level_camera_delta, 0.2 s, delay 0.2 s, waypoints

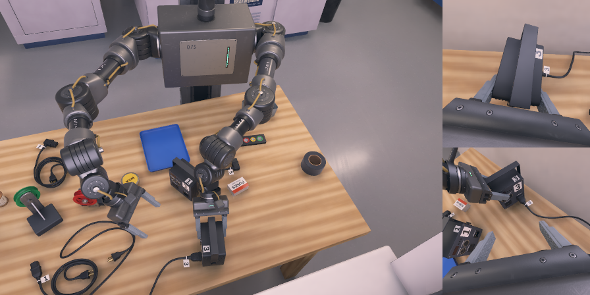R -159 916 395, 62 77 -16, -25 0 -97, 93. L 32 998 386, 8 76 -64, -99 0 -11, 70. Base. Camera 1090, 5 81 59, 100 -6 0

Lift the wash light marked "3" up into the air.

R518502498500500499481 L500466505499511501483 B500500500
